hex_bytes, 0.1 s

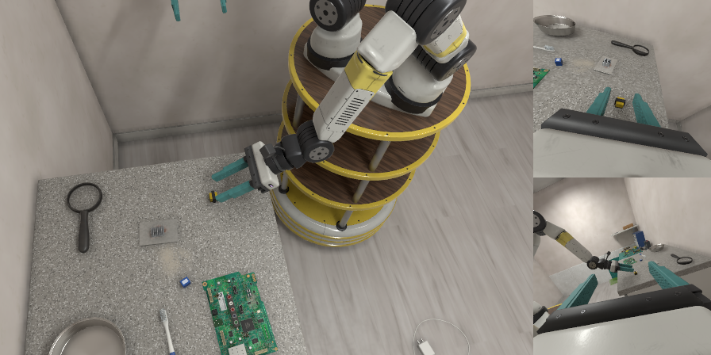R -128 713 918, 19 7 -98, -98 13 -18, 110. L -60 898 500, -83 52 -20, -23 0 97, 49. Camera 953, 5 86 51, 100 -6 0

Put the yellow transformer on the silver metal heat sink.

8008008008008008000008008038068008008008E4
